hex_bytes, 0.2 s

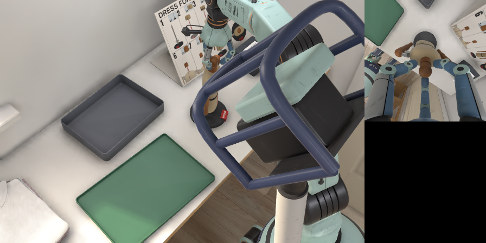R 112 950 1001, 0 100 1, 50 0 86, 39, tips 0 -27 147, 24 13 146, -24 13 146. Base. Camera 1218, 1 78 62, 100 -1 0

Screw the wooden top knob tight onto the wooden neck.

8047FC8018038052C9B9C800800800800800800800800800800800800
